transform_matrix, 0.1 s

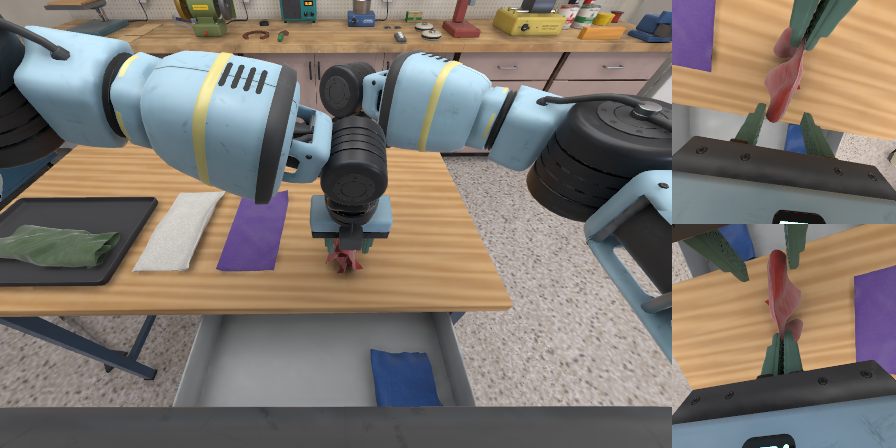R 535 -22 996, -20 0 -98, 0 100 -1, 4. L 441 -22 990, 19 -1 -98, -1 -100 1, 50. Base. Head 0 49. Camera 168 0 1359, 66 0 -75, 0 -100 0
right matrix: -0.980 0.004 -0.200 0.535 0.005 1.000 -0.005 -0.022 0.200 -0.006 -0.980 0.996; gripper: 0.004
left matrix: 0.981 -0.012 0.195 0.441 -0.010 -1.000 -0.009 -0.022 0.195 0.007 -0.981 0.990; gripper: 0.050
base: 0.000 0.000 0.000
head: -0.001 0.849

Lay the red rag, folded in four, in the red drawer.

right matrix: -0.980 0.004 -0.201 0.535 0.005 1.000 -0.005 -0.022 0.201 -0.006 -0.980 0.997; gripper: 0.000
left matrix: 0.979 -0.012 0.203 0.441 -0.012 -1.000 -0.001 -0.022 0.203 -0.002 -0.979 0.988
